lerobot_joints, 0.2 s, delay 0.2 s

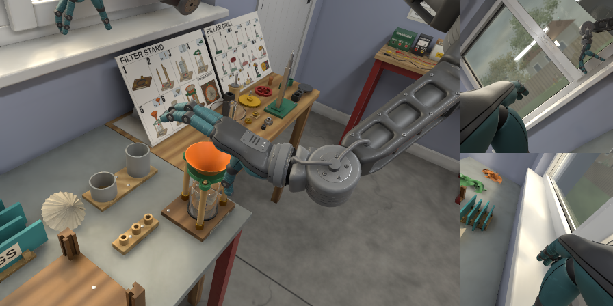R joints 1 22 -14 130 9 -89 24, 459 -209 1136, 0 0 -100, 100 0 0, 96, tips 15 -12 123, 21 106 124, 4 106 125, -13 107 122. L joints -5 75 -24 87 -4 54 57, 467 382 1130, 41 -58 -70, -35 61 -71, 96, tips 15 36 106, 21 -130 107, 4 -131 108, -13 -131 104. Torso joints 755. Base. Camera 714 735 1489, -53 -58 -62, -80 58 14
{"right_j1.pos": 1.1, "right_j2.pos": 21.5, "right_j3.pos": -13.6, "right_j4.pos": 129.6, "right_j5.pos": 8.7, "right_j6.pos": -89.3, "right_j7.pos": 23.7, "right_grip.pos": 100, "right_thumb_x.pos": 14.9, "right_thumb_y.pos": -12.0, "right_thumb_z.pos": 123.1, "right_index_x.pos": 21.1, "right_index_y.pos": 105.6, "right_index_z.pos": 124.2, "right_middle_x.pos": 3.9, "right_middle_y.pos": 106.3, "right_middle_z.pos": 125.3, "right_ring_x.pos": -12.5, "right_ring_y.pos": 106.7, "right_ring_z.pos": 121.6, "left_j1.pos": -5.4, "left_j2.pos": 75.0, "left_j3.pos": -23.6, "left_j4.pos": 87.4, "left_j5.pos": -3.7, "left_j6.pos": 54.5, "left_j7.pos": 57.3, "left_grip.pos": 100, "left_thumb_x.pos": 15.4, "left_thumb_y.pos": 36.4, "left_thumb_z.pos": 105.8, "left_index_x.pos": 21.3, "left_index_y.pos": -129.7, "left_index_z.pos": 107.0, "left_middle_x.pos": 4.2, "left_middle_y.pos": -130.6, "left_middle_z.pos": 108.2, "left_ring_x.pos": -12.7, "left_ring_y.pos": -130.8, "left_ring_z.pos": 104.1, "t1.pos": 754.9, "forward.pos": 0.0, "left.pos": 0.0, "turn_left.pos": 0.0}

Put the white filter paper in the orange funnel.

{"right_j1.pos": 1.1, "right_j2.pos": 21.5, "right_j3.pos": -13.5, "right_j4.pos": 129.6, "right_j5.pos": 8.7, "right_j6.pos": -89.3, "right_j7.pos": 23.7, "right_grip.pos": 100, "right_thumb_x.pos": 14.9, "right_thumb_y.pos": -12.0, "right_thumb_z.pos": 123.1, "right_index_x.pos": 21.1, "right_index_y.pos": 105.6, "right_index_z.pos": 124.2, "right_middle_x.pos": 3.9, "right_middle_y.pos": 106.3, "right_middle_z.pos": 125.3, "right_ring_x.pos": -12.6, "right_ring_y.pos": 106.7, "right_ring_z.pos": 121.6, "left_j1.pos": 2.0, "left_j2.pos": 72.8, "left_j3.pos": -25.8, "left_j4.pos": 83.4, "left_j5.pos": -8.4, "left_j6.pos": 56.0, "left_j7.pos": 62.9, "left_grip.pos": 100, "left_thumb_x.pos": 15.5, "left_thumb_y.pos": 36.2, "left_thumb_z.pos": 106.3, "left_index_x.pos": 21.0, "left_index_y.pos": -129.6, "left_index_z.pos": 107.0, "left_middle_x.pos": 3.7, "left_middle_y.pos": -130.8, "left_middle_z.pos": 107.9, "left_ring_x.pos": -12.7, "left_ring_y.pos": -131.0, "left_ring_z.pos": 104.0, "t1.pos": 754.9, "forward.pos": 0.0, "left.pos": 0.0, "turn_left.pos": 0.0}
